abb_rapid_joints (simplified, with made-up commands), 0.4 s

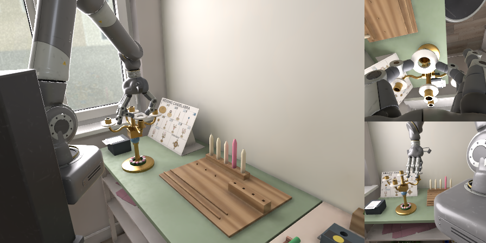R joints 21 14 12 115 -20 58 -141, 523 -86 1077, 3 -2 -100, -49 87 -3, 48, tips 0 -38 164, 30 95 176, 0 34 165, -30 95 176. Torso joints 811. Base. Camera -496 -482 1405, 93 18 -33, 18 -98 -5
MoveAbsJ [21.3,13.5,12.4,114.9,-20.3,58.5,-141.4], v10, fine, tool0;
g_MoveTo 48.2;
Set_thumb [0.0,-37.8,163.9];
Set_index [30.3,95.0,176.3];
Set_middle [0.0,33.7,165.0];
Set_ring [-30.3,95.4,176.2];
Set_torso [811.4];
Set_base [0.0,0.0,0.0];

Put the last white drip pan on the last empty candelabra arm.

MoveAbsJ [21.6,14.1,12.6,115.3,-19.5,57.1,-141.5], v20, fine, tool0;
g_MoveTo 32.9;
Set_thumb [0.0,-14.8,152.1];
Set_index [30.3,94.6,176.4];
Set_middle [0.0,0.5,148.0];
Set_ring [-30.3,95.3,176.3];
Set_base [0.1,0.0,0.0];
